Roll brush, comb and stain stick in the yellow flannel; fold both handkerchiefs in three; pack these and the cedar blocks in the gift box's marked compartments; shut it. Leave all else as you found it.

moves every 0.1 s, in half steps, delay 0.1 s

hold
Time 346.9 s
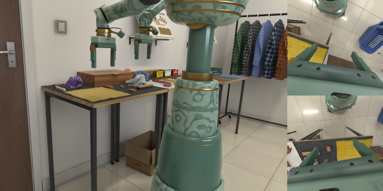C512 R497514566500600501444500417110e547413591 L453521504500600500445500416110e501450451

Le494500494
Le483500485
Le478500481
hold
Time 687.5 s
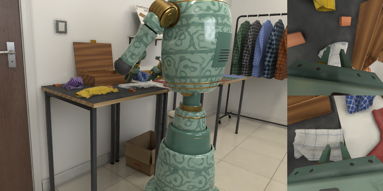C512 R514557657450574546568500573031e606518663 L472554624465586536459451577031e473522536

R506494501491502489500 L513488494481528500500
R504494500491500489500 L511486495482528502500
R506496498488500489500 L512488497481530503500
R506496498488502489500 L512490497481530503500
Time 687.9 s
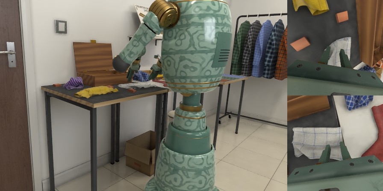C512 R515556657457581540568501573031e605517664 L475552623471591530478463590031e470519539

R504494500491502489500 L511492495482530502500
R503494498491500489500 L510492496482530502500
R505496497489500490500 L511492498484530501500
R506496498489502490500 L513494499487530501500
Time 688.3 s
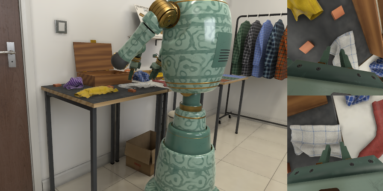C512 R516555657464587533569501572031e602517665 L477550623476594523501477597031e468516544

R506494498491502489500 L513496499488532500500
R508492497491502489500 L512496500488534500500
R508494497489504490500 L513498501489534502500
R508496497489504490500 L513498501491532501500
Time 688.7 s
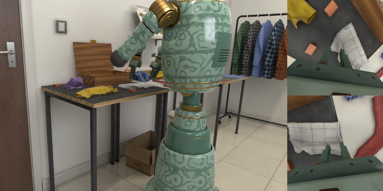C512 R517554657471592527570501571031e600516666 L480549623481596519525486596031e467513546

R508494497489502490500 L513500501491532501500e504498510
R507494496489504490500 L513502501491534501500e505500511
R508496495491504489500 L513502501489534502500
R507496496492504491500e491500501 L513502501489532502500
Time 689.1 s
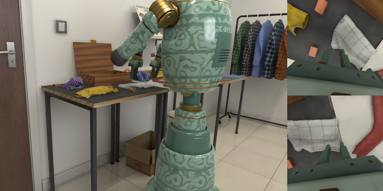C512 R519553656479596519572502569031e598515668 L483549623484597516549494587031e467512548

R507496496490502492500 L510500501491528501500
R508496497493502493500 L510500501493524500500
R506498498494502494500 L507500500496518500500
R503498498495502496500 L504500500497512499500
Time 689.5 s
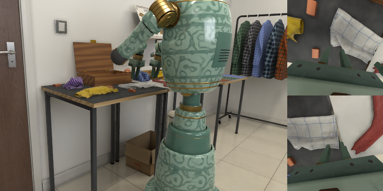C512 R520552655486598514574501568031e596514668 L485550624486598512567500574031e467511551

L503500501497506499500
hold
hold
hold
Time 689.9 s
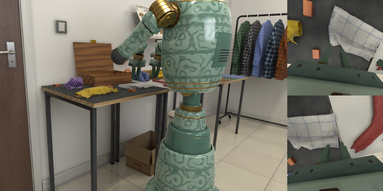C512 R520552655488599512574501567031e595513669 L486550624487599511571501570031e467510552

R501506494498504497500 L495506496499502498500
R500514488495508496500 L492514495495504496500
R498520482493512493500 L487522494493506493500
R498526478489514490500 L484526493492508491500
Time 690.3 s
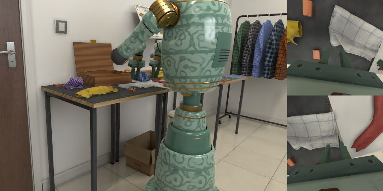C512 R520553654490599510576501565031e594514668 L485551623489599510573502569031e467511551

R497528476489516490500 L482530490491510489500
R498530475489516490500 L483530492491510489500
R499530479490512492500 L487532494492506491500
R499532484494510494500 L490534495494504494500
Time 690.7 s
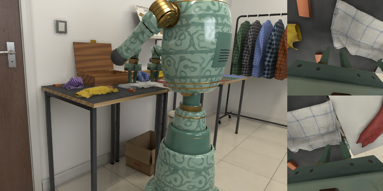C512 R520560649498600503583500555031e590516666 L481558622497600503577500564031e467512550

R499530491e500518481 L495530496496504498500
R501524497e505516482 L499524498
R502518499 L500520500
R500514500 L500514500
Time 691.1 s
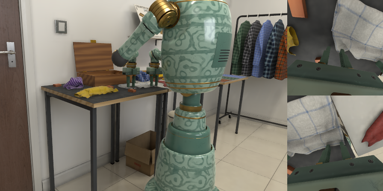C512 R520566647501600500586499551031e590519662 L479565621500600500579500561031e468513550

hold
hold
hold
R502500499 L499500498
R502502499 L499504498
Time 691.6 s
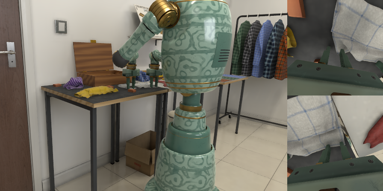C512 R520568647501600500586499552031e590520661 L479567621500600500579500561031e469514550

R500504500 L502504499
R500504500 L503504501
R500506500 L500504500
L500504500
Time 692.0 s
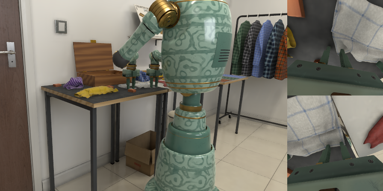C512 R520569647500600501586499551031e590520661 L479568621500600500579500562031e469514550

R502504499 L499504498
L494506494
L491504489
L488504484
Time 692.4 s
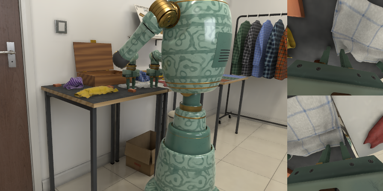C512 R520569647500600501586499551031e590520661 L479568621500600500579500561031e469514549

L488504484
L486504485
L486504485
L488504484
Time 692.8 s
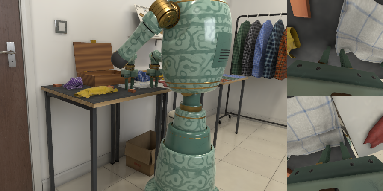C512 R520569647500600501586499551031e590520661 L476568618500600500579500561031e468514546

L489504486
L491504489
L495504492
hold
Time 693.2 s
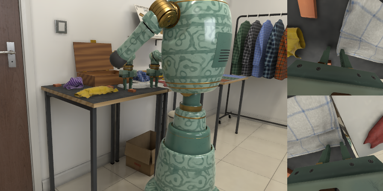C512 R520569647500600501586499551031e590520661 L474568616500600500579499562031e466514543

hold
hold
L498498497
L498492497
L500482500
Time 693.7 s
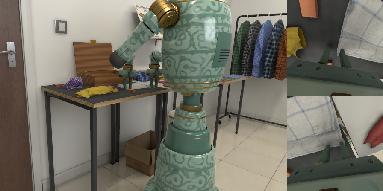C512 R520569647500600501586499551031e590520661 L474568615500600500579500562031e466514543

L504476502498502501500
L513480506498504501500
L521484511500504500500
L524490511500504500500
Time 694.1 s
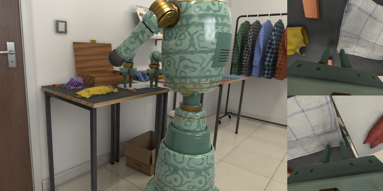C512 R520569647500600501586499551031e590520661 L475564615500600499580501560031e465512544

L525492513500504500500
L524494511500504500500
L519496507500504500500
L513496506
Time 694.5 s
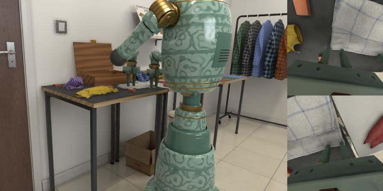C512 R520569647500600501586499551031e590520661 L480562618500600500582501558031e466512548

L510496505500502500500
hold
hold
hold
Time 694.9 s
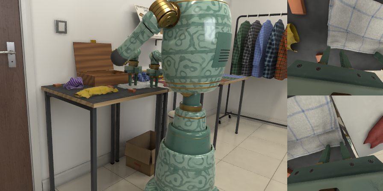C512 R520569647500600501586499551031e590520661 L483561619499600499583501556031e467512549

L502512499500488500500
L501524497500478500500
L501526497
L501524497500496500500
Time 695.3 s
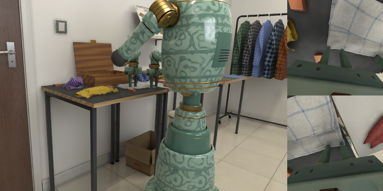C512 R520569647500600501586499551031e590520661 L483564619499600499578501563031e468513549

L500516500
hold
hold
hold
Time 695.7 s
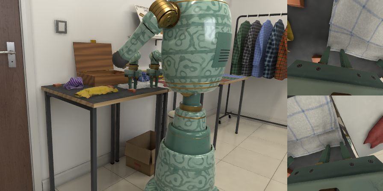C512 R520569647500600501586499551031e590520661 L483567619500600499576501564031e469514548

L500500500
R502504499497500499500 L500504500
L502506499
L502506499
R500506500
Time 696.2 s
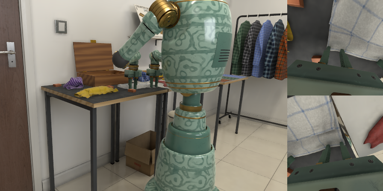C512 R520569647500600500586500551031e590520661 L483568619499600500576501564031e469514548

hold
R499506498
R497506495 L506508501
R494506494 L508506505
R493504493 L509506504
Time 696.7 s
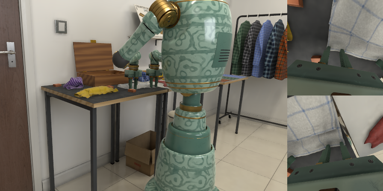C512 R519569646501600500586500551031e590520661 L483568619499600500576501564031e469515548

R493504493 L508506505
R494506494 L507506503
hold
hold
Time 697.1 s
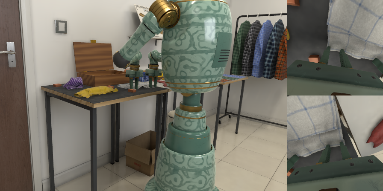C512 R518569645501600500586500551031e588520661 L484568620499600500576501564031e470515550

hold
R499504498500500500494 L502506499500498500494
hold
R499506498498500501494 L500506500497500499494
L499506498
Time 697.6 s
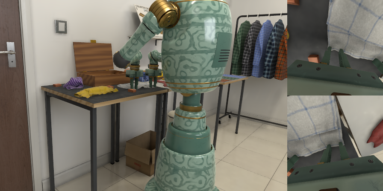C512 R518569645500600500586500551020e588520661 L485568620499600500576500565020e470515549

R502504499500500500494 L499506498500500500494
L499506498500500500500
R499504498499498498494 L499506498498500501495
hold
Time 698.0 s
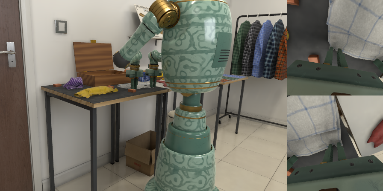C512 R518569645500600500586500551008e588520661 L485568620499600500576500565009e470515550

R500506500498500501497 L499506498499500498497
hold
L499508498498500501497
hold
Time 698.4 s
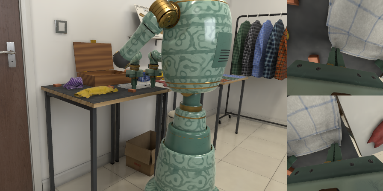C512 R518569645500600499586501552001e588520661 L485568620500600500576500565000e470515550

R502504499 L499506498
hold
R502506499
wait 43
R501498502501500497500 L500498500
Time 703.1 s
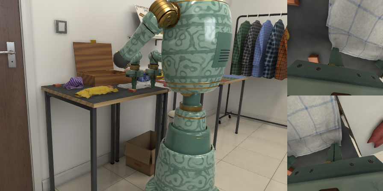C512 R518569645499600500586501552000e589520661 L485568620499600499576501565000e470515550

R499492503 L498492501501500497500
R497486502 L497486502
R498484501 L498484501
R500490500 L500490500
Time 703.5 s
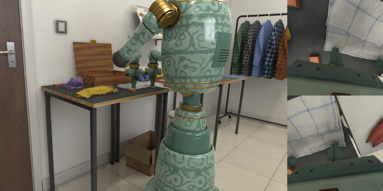C512 R517566646501600500586500552000e588519662 L484566621500600500576500565000e469514550

hold
hold
hold
R507498503500500500533 L496496493500500500533
R513496506501500502500 L491492489
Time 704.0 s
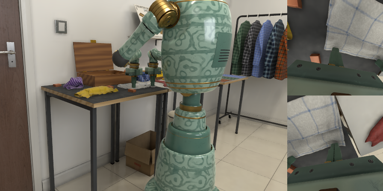C512 R517566646501600500586499552000e587519662 L484565621500600500576500565000e469513550

L493494493
hold
R502500499
hold
hold
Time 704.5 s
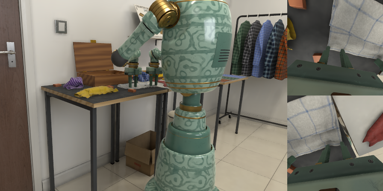C512 R519565646500600500586500552033e589518663 L483564619500600500576500565033e468513549

hold
R500504500
R500514500
R500516500
R502510499
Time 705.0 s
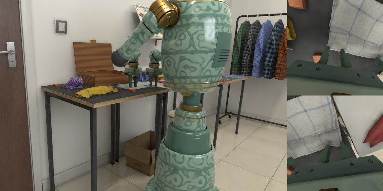C512 R519567646500600500586500552033e589519662 L483564619500600500576500565033e468513549

R500506500
R500504500
R500502500
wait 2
R502502499500500500497
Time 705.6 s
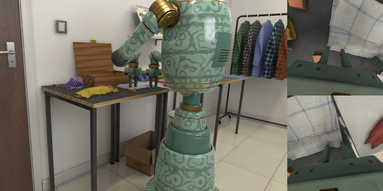C512 R519569646500600500586500552033e590520662 L483564619500600500576500565033e468513549

R502502499500500500508
hold
R500504500500500500497
hold
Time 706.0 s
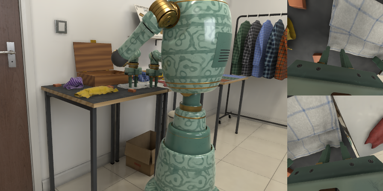C512 R519569646500600501586500552029e590520662 L483564619500600500576500565033e468513549

R502504499500500500497
hold
R502502499498500501497
hold
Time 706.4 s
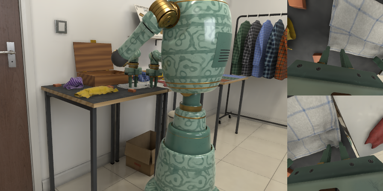C512 R519569646500600501586500551022e590520662 L483564619500600500576500565033e468513549

R500504500500500500497
hold
R502504499500500500497
hold
